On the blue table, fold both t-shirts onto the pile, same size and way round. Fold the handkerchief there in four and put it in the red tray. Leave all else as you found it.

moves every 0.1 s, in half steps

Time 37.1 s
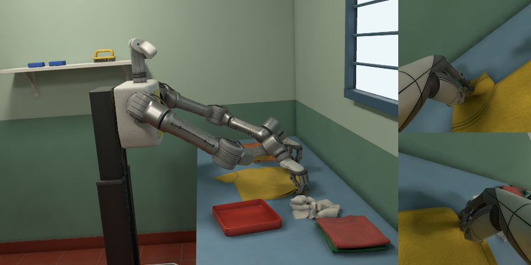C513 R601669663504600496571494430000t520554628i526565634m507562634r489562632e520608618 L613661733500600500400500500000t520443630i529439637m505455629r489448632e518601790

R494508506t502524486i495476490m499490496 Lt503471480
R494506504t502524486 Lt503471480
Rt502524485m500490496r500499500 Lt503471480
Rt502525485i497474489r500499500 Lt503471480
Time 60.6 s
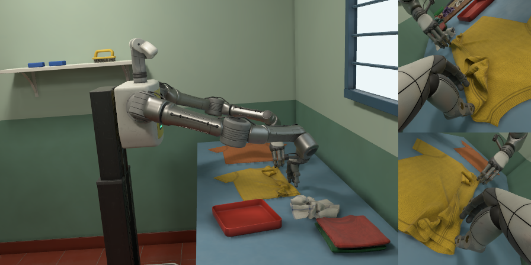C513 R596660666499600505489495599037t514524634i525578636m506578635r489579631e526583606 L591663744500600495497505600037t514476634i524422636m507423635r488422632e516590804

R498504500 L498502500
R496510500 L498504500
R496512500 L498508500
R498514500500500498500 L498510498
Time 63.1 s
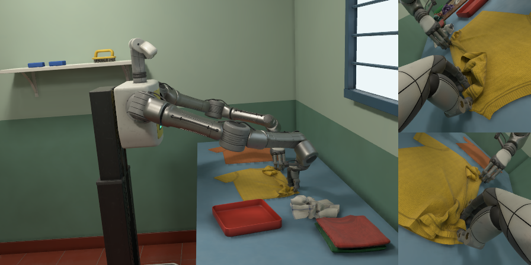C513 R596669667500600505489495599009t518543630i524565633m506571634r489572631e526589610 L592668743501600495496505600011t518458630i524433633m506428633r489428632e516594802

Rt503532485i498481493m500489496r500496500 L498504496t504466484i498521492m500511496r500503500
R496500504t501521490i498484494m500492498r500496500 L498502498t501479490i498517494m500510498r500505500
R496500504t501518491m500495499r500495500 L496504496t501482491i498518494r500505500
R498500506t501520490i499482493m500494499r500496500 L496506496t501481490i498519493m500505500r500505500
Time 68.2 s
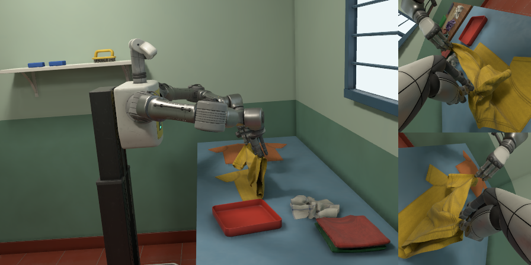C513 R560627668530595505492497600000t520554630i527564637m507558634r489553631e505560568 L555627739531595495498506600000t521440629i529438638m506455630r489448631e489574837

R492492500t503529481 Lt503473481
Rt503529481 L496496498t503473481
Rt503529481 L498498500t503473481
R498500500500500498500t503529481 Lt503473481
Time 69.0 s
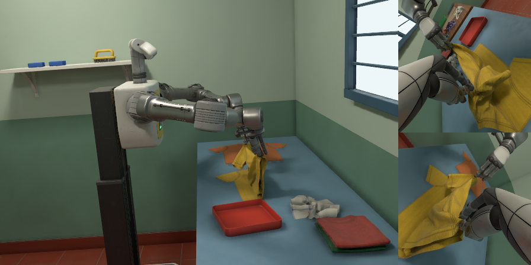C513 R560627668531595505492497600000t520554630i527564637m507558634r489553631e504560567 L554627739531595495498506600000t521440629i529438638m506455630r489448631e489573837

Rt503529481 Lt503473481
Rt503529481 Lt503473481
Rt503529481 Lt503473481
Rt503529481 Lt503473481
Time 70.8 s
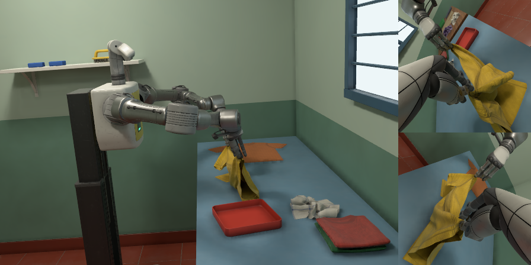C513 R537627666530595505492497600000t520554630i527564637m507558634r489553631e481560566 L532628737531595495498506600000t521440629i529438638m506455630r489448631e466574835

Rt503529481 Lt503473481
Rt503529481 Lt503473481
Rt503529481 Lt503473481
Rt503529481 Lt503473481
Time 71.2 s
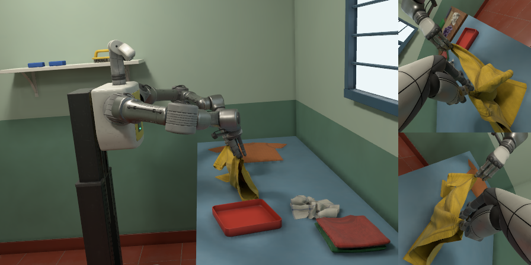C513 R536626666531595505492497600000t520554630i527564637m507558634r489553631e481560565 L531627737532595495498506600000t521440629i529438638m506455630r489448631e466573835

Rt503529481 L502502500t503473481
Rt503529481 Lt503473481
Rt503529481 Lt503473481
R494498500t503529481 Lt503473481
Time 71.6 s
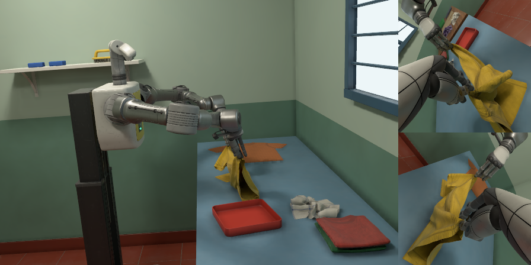C513 R537627666531595505492497600000t520554630i527564637m507558634r489553631e481560566 L531627737531595495498506600000t521440629i529438638m506455630r489448631e466573835

R492502500500500500500t503529481 L492502500t503473481
R488506499500500502500t503529481 L490508499500500502500t503473481
R480512499500500504500t503529481 L484514499500500504500t503473481
R474518498500500504500t503529481 L480518499500500504500t503473481
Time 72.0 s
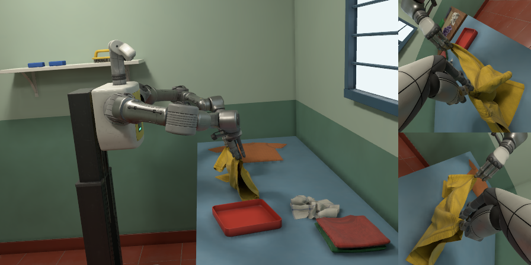C513 R534628666529595505492497600000t520554630i527564637m507558634r489553631e480561565 L529629737530595495498506600000t521440629i529438638m506455630r489448631e465574836

R468522498500500504500t503529481 L474522498500500506500t503473481
R466524500500500506500t503529481 L472526498500500506500t503473481
R466528500502500506500t503529481 L470528498500500506500t503473481
R466530498502500506500t503529481 L472530498502500506500t503473481
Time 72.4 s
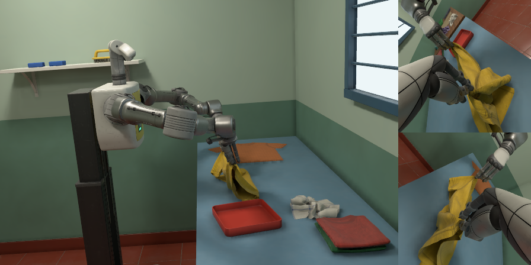C513 R528634666526597505492497600000t520554630i527564637m507558634r489553631e478564564 L524634737526596495498506600000t521440629i529438638m506455630r489448631e463577836

R466528498500498506500t503529481 L474530498502500506500t503473481
R468530498500498506500t503529481 L474530498500500506500t503473481
R470530498500500506500t503529481 L474530498500500506500t503473481
R468532498500500506500t503529481 L472530498500500506500t503473481
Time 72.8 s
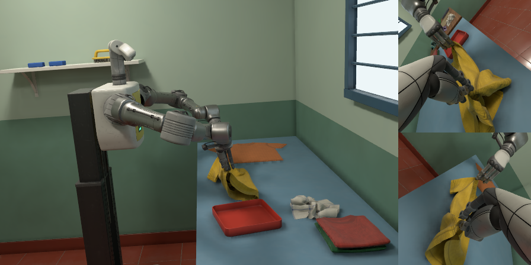C513 R521640665521598505492496600000t520554630i527564637m507558634r489553631e477568563 L519641736522597495498506600000t521440629i529438638m506455630r489448631e462581836

R468532498500500506500t503529481 L474532498500500506500t503473481
R470532498500500506500t503529481 L474532498t503473481
R472532498500500504500t503529481 L474532498502500504500t503473481m500502499
R472534498500500504500t503529481 L476532499502500506500t503473481
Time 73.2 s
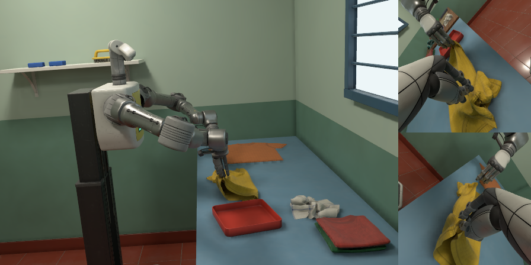C513 R515647665517598505492496600000t520554630i527564637m507558634r489553631e475573562 L513648736518598495497506600000t521440629i529438637m506455630r489448631e460585836

R476530497502500504500t503529481 L478530499500500506500t500487493i492523491m500497502r500497500
R478528497502500504500t503529481 L482526499500500504500t500490495i493521492
R484520499500500504500t503529481 L486520499t500490495m500497502
R488514499t503529481 L490514499500500502500t503474483i490531486m500503499r500503500
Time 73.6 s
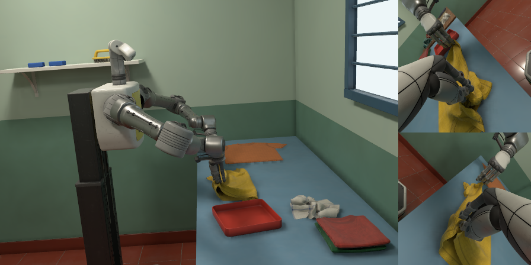C513 R511654664514599505492496600000t520554630i527564637m507558634r489553631e473576561 L510654736515599495497505600000t520441630i530439637m506453631r489445631e458588836

R494506500t503529481 L494506500t503471480i489531485m500504498
Rt503529481 Lt503471480i489531485r500503500
Rt503529481 Lt503471480i489533484
Rt503529481 Lt503471480
Rt503529481 Lt503471480
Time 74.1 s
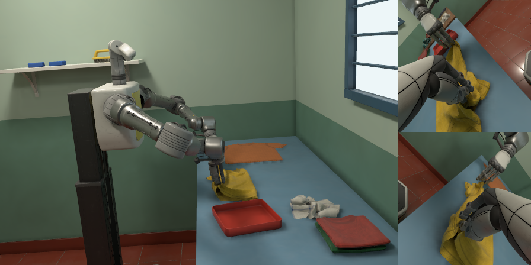C513 R510655664514599505492496600000t520554630i527564637m507558634r489553631e473577561 L509655736514599495497506600000t520441630i529440637m506455630r489449631e458589836

Rt503529481 Lt503471480
R496502500t503529481 Lt503471480
R496506500500500502500t503529481 Lt503471480
R494510500500500504500t503529481 Lt503471480
R494514500500500504500t503529481 Lt503471480
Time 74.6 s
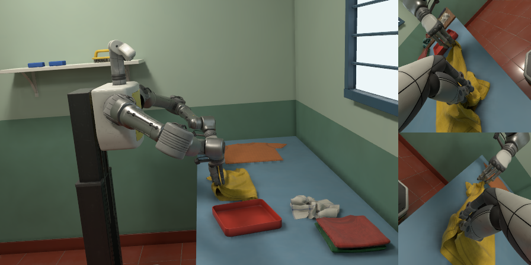C513 R510656664512599505492496600000t520554630i527564637m507558634r489553631e473578562 L509655736514599495497506600000t520441630i529440637m506455630r489449631e458589836

R492518498500500504500t503529481 Lt503471480
R492522498500500506500t503529481 Lt503471480
R490524497500500506500t503529481 Lt503471480
R490524497500500506500t503529481 Lt503471480
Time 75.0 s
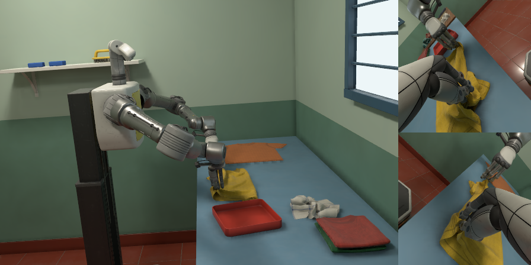C513 R508661664509600505493496600000t520554630i527564637m507558634r489553631e474580563 L509655736514599495497506600000t520441630i529440637m506455630r489449631e458589836

R492520498t503529481 Lt503471480
R494518500502500504500t503529481 Lt503471480
R494514500502500504500t503529481 Lt503471480
R494508500t503529481 Lt503471480
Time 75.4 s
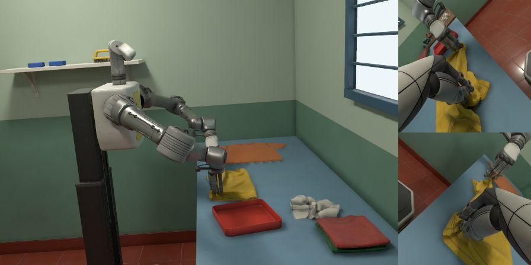C513 R507665664505600506493495600000t520555630i527564637m507558634r489553631e474581563 L509655736514599495497506600000t520441630i529440637m506455630r489449631e458589836

R496504498t503529481 Lt503471480
Rt503529481 Lt503471480
Rt503529481 Lt503471480
Rt503529481 Lt503471480
Rt503529481 Lt503471480
R498496500t502522487i494475489m499493496r500504500 L498496502t502479487i491525489m500497501r500495501
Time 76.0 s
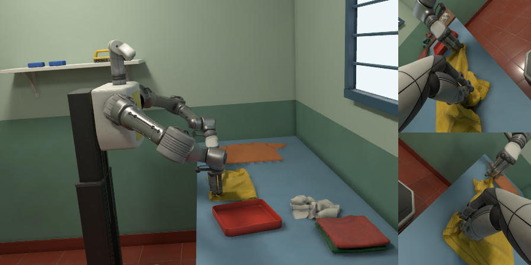C513 R507666663505600506493495600000t520555630i527564637m507558634r489553631e474582563 L509655736514599495497506600000t520441630i529440637m506455630r489449631e458589836

R498494500t500507497i496484494m499497499 L496492504500496502500t497507500i495506496m501483504r500483502
R498488500498502502500t497488504i498496498m500504501r500509500 L496488508500492506500t493535505i497483499m502466506r500473501
R496482500498504502500t496480505i498502499m500509501r500511500 L493484514500490506500i497479499m501464506r500470500
R494476498500510502500t495473505i497506498m501515501r500512500 L493480516498488506500t494535504i500481499m501476502r500482499
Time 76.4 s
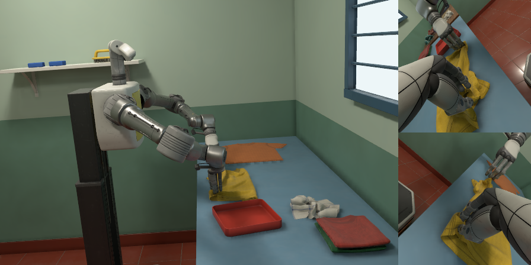C513 R507663663504600505495496600005t517542633i525564636m506563635r489563631e474581563 L508653738511599495491506599031t515470634i526424636m508422636r489419632e457587837

R492472496502514502500t495473502i498513498m500517500r500513500 L491480517498484504500t497517500i499488499m499490499r500492499
R492468496500516500500t498485500i500512499r500512500 L491478519500480504500m499497499
R492468496500518502500t499491499i500511500m500510500r500512500 L491478519500480504500
R492468496500518502500t499494499i501509501m500509500r500511500 L491478519500482504500
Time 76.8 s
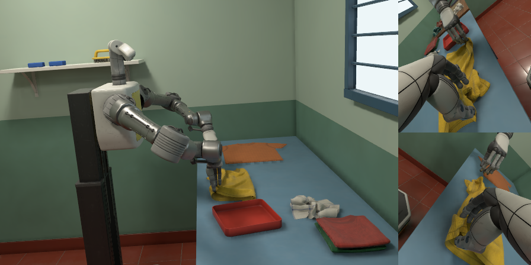C513 R506656662503600504508495600041t514522634i525579635m506579635r489579631e470580560 L506648742508600495477506597049t513482634i525416635m507417635r488416632e452584841

R492468494502518502500t499495500m500506500 L491478519500482504500
R492470494502518502500 L491478519500482504500
R492470496500516502500i500501500 L491478519498482504500
R492468496500516502500 L491478519498482504500
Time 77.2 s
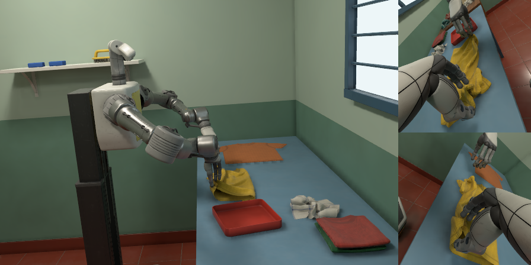C513 R504650661502600504520495598050t513517634i525583635m506584635r489584631e466579557 L505644746506600495464507593049t513482634i525416635m507417635r488416632e446580844

R492468496500518502500 L491480519500480504500
R494472496500516502500 L491480517500482504500
R494474496502514500500 L493482516500486504500
R494480496502510500500 L493486512500488504500
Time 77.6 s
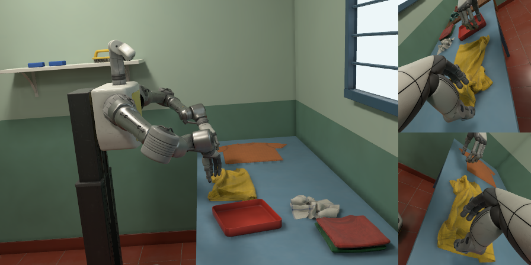C513 R503644660502600505532495595050t513517634i525583635m506584635r489584631e462578554 L503640750503600496453506588049t513482634i525416635m507417635r488416632e442577846

R494484496500508500500 L496490508500490502500
L498492506
R498496500 L498496502
hold
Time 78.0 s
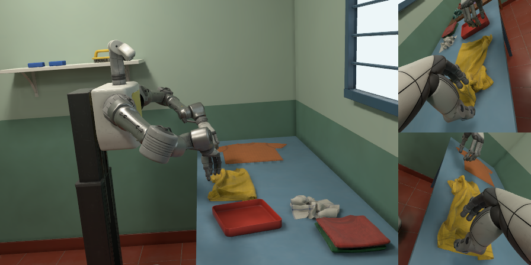C513 R503643660502600504534495594050t513517634i525583635m506584635r489584631e461578554 L503639751503600495450505587049t513482634i525416635m507417635r488416632e440576846

hold
R500502500500498500500i500501500m500501500r500501500 L500502498500496500500
R502506500500496500500t499496500i500504500m500504500r500504500 L502504494500490500500t499503500i500497500m500497500r500497500
R504510500500492500500t499493500i500508500m500508500r500508500e516488507 L506508492500484500500
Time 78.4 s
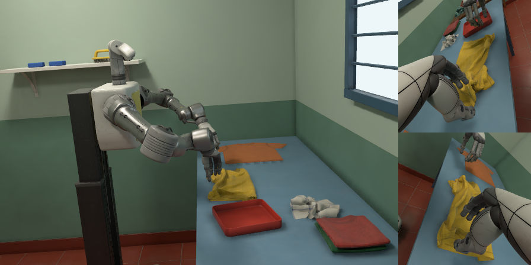C513 R504644660501600504532495595054t513516634i525586635m506586635r489586631e462578554 L504640750503600496446505584052t513483634i525415635m507415635r488414632e440578846

R506512502500490500500t498490500i500510500m500510500r500510500e519488509 L509510488500480500500m500497500
R510514503500488500500t498489500i500511500m500511500r500511500e521492511 L511514487500474500500
R510518503500486500500i500508500r500508500e521496511 L513514483500470498500
R510518503500484500500e523496513 L513516483500470498500
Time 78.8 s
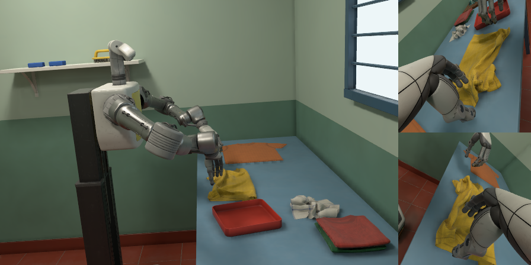C513 R506648660501600504523495597077t511504634i525598635m507598635r489598631e466576556 L507643747504600496431505572055t513485634i525413635m507413635r488413632e441589843

R510518503500484500500 L511516483500470500500
R512518503500486500500 L513516483500470500500
R512520503498486500500 L513516483500470500500
R510518503498484500500 L513516483500470498500
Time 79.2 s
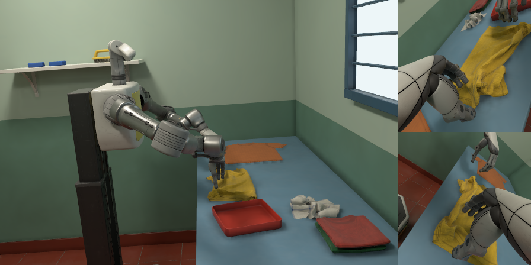C513 R509652661500600504512496599079t511503634i525598635m507598635r489599631e470575559 L510647744504600496416505555055t513485634i525413635m507413635r488413632e442603837

R510518503500484500500 L513514483502470498500
R510516503500488500500 L511514485502472500500
R508514502500490500500 L509512487500476500500
R504510502500492500500 L507508490500484498500
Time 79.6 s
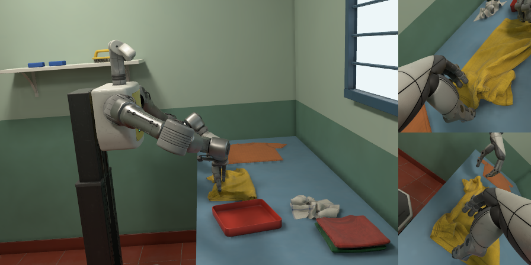C513 R511656662500600504502496600079t511503634i525598635m507598635r489599631e474575562 L513650741504600497407505538055t513485634i525413635m507413635r488413632e444615829

R502504502500494500500 L504506492500488498500
R500502502
hold
hold
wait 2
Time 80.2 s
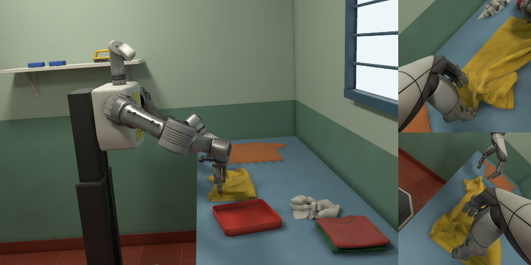C513 R511656662500600504501496600079t511503634i525598635m507598635r489599631e476575563 L513651740505600498406506534055t513485634i525413635m507413635r488413632e445618827

hold
L498500502
R498498500
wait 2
R500500500 L498502500t500497500i500503500m500503500r500503500
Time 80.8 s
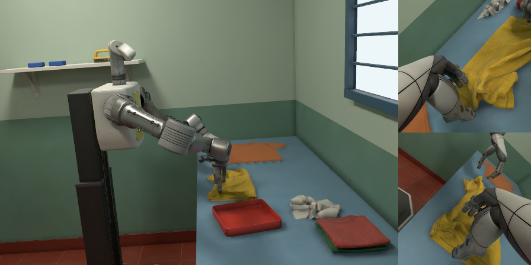C513 R511656662500600504501496600079t511503634i525598635m507598635r489599631e475575563 L513651740505600498406506534055t513485634i525413635m507413635r488413632e445618827

R500500498 L500506500t500493500m500502500
R500502498 L502510502502500500500t500498500i500501500m500501500r500501500
R502504496498498500500 L502514502t500497500i500502500m500501500r500501500
R502508496 L502518502t500502500i500501500
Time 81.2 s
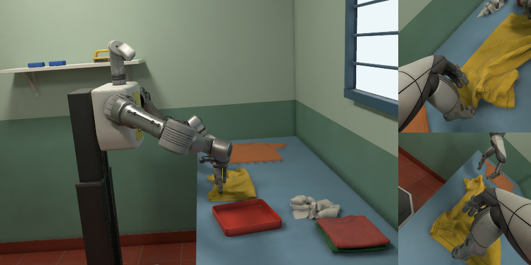C513 R512657661500600503500497600079t511503634i525598635m507598635r489599631e476575563 L514653741505600499406505534049t513481634i525416635m507415635r488415632e444618827

R502510498 L502522502
R500512498500500498500 L500524502
R500512498 L500524500500500500500
R498514500 L500524500
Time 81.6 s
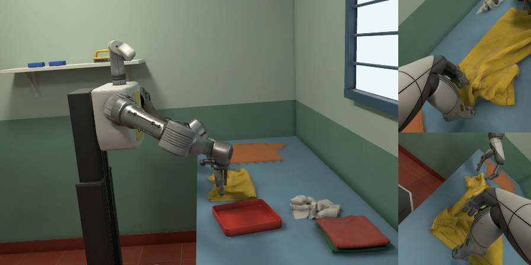C513 R513660661500600503500497600079t511503634i525598635m507598635r489599631e476576563 L515659741505600499406505534050t513482634i525417635m507416635r489416632e442620826

R498516500 L498522500e496504498
R498518500 L498522500
R498520500 L498522500
R498520500 L498522500
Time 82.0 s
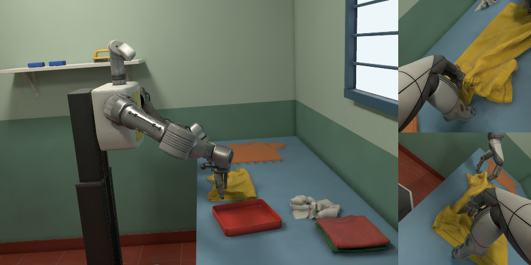C513 R513664661500600503500497600079t511503634i525598635m507598635r489599631e476579564 L515664741505600499406505534050t513482634i525417635m507416635r489416632e441622825

R498518500 L498518502
R498514500 L498512500
R498508500 L498508500
hold
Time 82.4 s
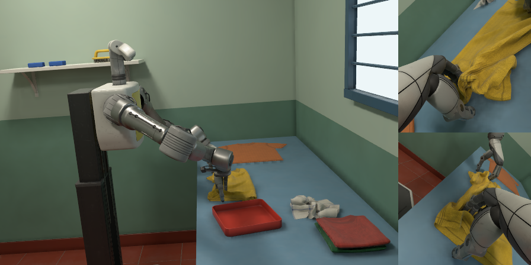C513 R513667660500600503500497600079t511503634i525598635m507598635r489599631e476581565 L515667741505600499406505534050t513482634i525417635m507416635r489416632e440623824

R498500502
hold
hold
hold
R498500500 L498502500
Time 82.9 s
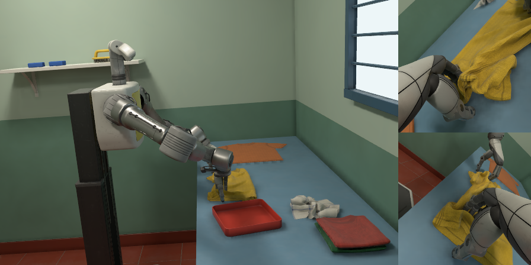C513 R513667661500600503500497600079t511503634i525598635m507598635r489599631e476581565 L515667741505600499406505534050t513482634i525417635m507416635r489416632e439623824

R498504500 L498504500
R498506500 L498506500
R498506500 L498506500
R498504500 L498508500
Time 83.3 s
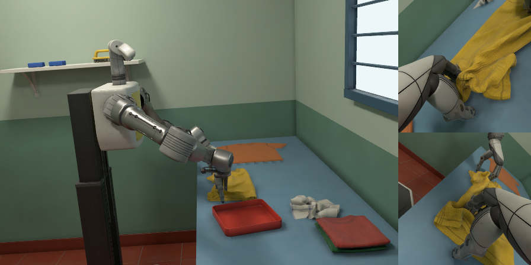C513 R513668661500600503500497600079t511503634i525598635m507598635r489599631e476582565 L515668741505600499406505534050t513482634i525417635m507416635r489416632e439624824

R498506500i500499500m500499500r500499500 Lt500499500i500501500m500501500r500501500
R498506502t500503500i500498500m500498500r500498500 L500506500t500498500m499500500r500503500
R500506504t500504500r500494500 L502504498t500493500i500504500m500502500r500506500
R500506506t500510500i499495500m500497500r500494500 L504504498t501488498i499506499m500503499
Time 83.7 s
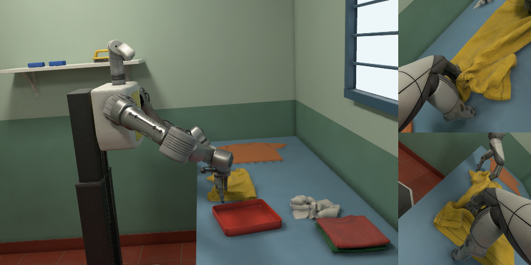C513 R513668661501600503500497600079t511501634i525597635m507596635r489595631e476582565 L515668741505600499406505534046t514480634i525418635m506417635r489420632e439624824

Rt501514500i499493500m500497500r500495500 L504504498t501485498i499508499m500504500
R498504506t501518500i499492500m500496500r500497500 L502504498t501486498i499509499m500505500r500503500
R498504508t501518500i500492500m500495500r500497500 L502504500t500491498m500504500r500503500
R496506508t501517499i500492500m500493500r500495500 L502504500t499507502i501498501m500499501r500501500
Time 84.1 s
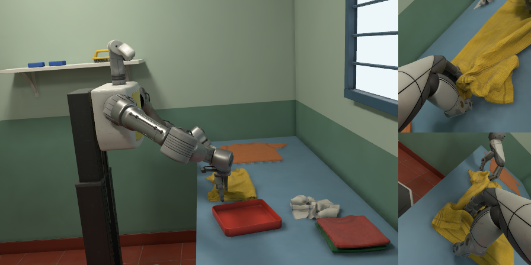C513 R513668662501600502500498600061t512512634i524588635m507591635r489591631e477583566 L516668740505600498406506534025t516465632i524425635m506423634r489424632e440624823

R496506506t501518499i500491500m500492500r500493500 L502504500t499507502i501500501m500501501r500502500
R496504506t501517498i500491499m500492500r500493500 L502504500t499506502i501501501m500503501r500502500
R498504508t501515498i500490499m500492500r500492500 L502506500t500500501i500503501r500503500
Rt500509499i500491499m500492500r500492500 L502508500t500498500i500503500m500504500r500503500
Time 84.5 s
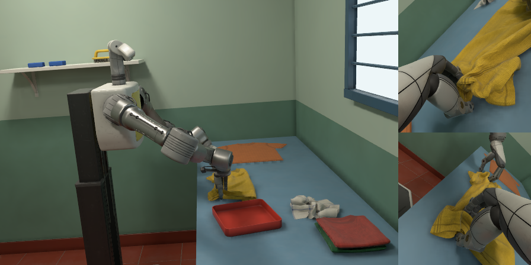C513 R513669664501600503499497600033t515530632i524578635m506582635r489582631e477584567 L517668740505600498406506534030t515472634i525428635m506426635r489426632e441624823

R498504504t499502500i500495500m500494500r500492500 L502508500t500498500i500501500m500500501r500504500
R498504504t499498501i500497500m500495500r500493500 L504508500t501490498i500504499m500502500r500505500
R500504504i500498500m500496500r500494500 Lt501484496i499507498m500503499
R500506504t499497500i501500500m500498500r500497500 L504506498t502482495i499508498m500503499
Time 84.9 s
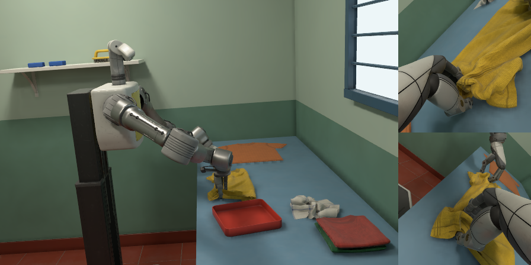C513 R513668665500600503500497600028t515530633i524573634m506576634r489573631e478584567 L518668740505600498406505534015t517462632i524432634m506429634r489431632e441624823

R500506506t499495501i501503501m500501501r500503500 Lt501488496i499507498m500503499r500502500
R498504506t499494501m500501501 L502506500t499494498i500506499m500502500r500502500
R498504506t499496502i500503501r500501500 L502506500t499497499
Rt499498501i500501501r500498500 L502506500t499498500m500501501r500502500
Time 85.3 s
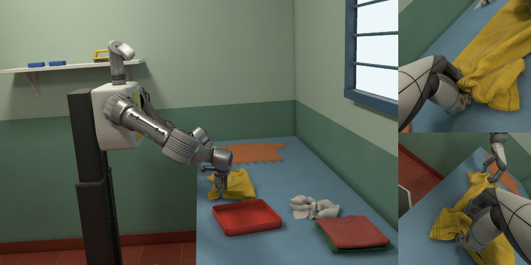C513 R512668666500600503500497600033t515526634i525575635m506576635r489576631e478585568 L519668740505600498406505534004t518455630i524437633m506433633r489433632e442625822

R500506504t500506500i500497500m500499500r500495500 L502506500t499497500i500503500r500502500
R500506506t501514497i499492498m500496499r500495500 L502506500t499496500i500504500m500501501r500502500
R500504508t501518496i499491498m500495499 L504506498t499495499r500502500
R498504508t501515496i499492498m500495499r500497500 L504508498t499494498i499504499m500501500r500503500
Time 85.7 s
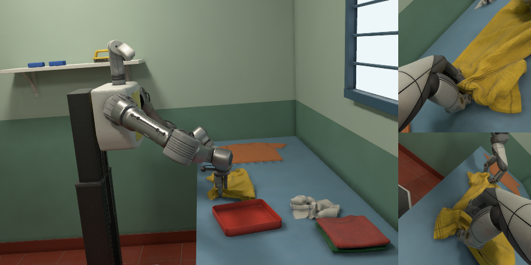C513 R513669667500600503500497600014t517540631i524568634m506571634r489570631e479585568 L520668739505600498406505534002t518456631i524439633m506435633r489436632e443625822

R498502506t500508498i500495499m500496500r500497500 L502508500t500493498i499504499m500501501
R498504504t499505499i500496499m500497500r500497500 L500506500t500493498
R500504504t499504499m500497500r500497500 Lt500492497r500501500
R500504504t499504499i500496500r500497500 L500508500t500492497i500505499m500501500r500502500
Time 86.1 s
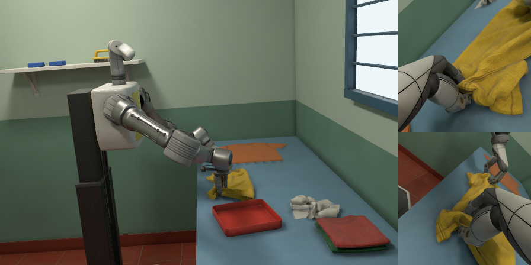C513 R513669669500600504500496600005t518544631i524564633m506567633r489567631e479586569 L520668739505600498406505534001t518456632i524439634m506437633r489438632e443625821

R500504504t499504499m500498500 Lt500491497m500501500
R500504506t499505499i500497500m500498500r500498500 Lt500491497
R500504506t499506498i500497499r500498500 Lt500491497m500501500
R498504506t500507498m500498500r500498500 Lt500490497
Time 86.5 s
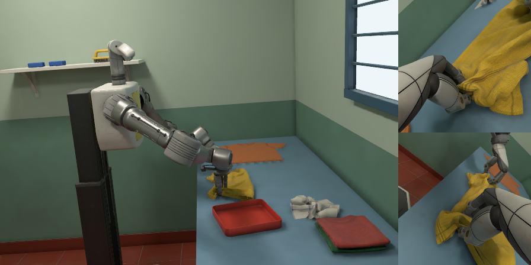C513 R513669670500600503500497600003t518544631i524561633m506565633r489564631e480587570 L520668739505600498406505534001t518456632i524440634m506437633r489440632e443625821

R498504506t500507498i500497499r500498500 Lt500490497m500501500
Rt500507498 Lt500490497i499505498r500501500
Rt500507498m500498500 Lt500490496m500502500
Rt500507498i499496500 Lt500490496
Rt500507498r500499500 Lt500490496
Rt500508497m500498500 Lt500490497
Rt500509497i500495499m500497500r500498500 L498506502t500490497
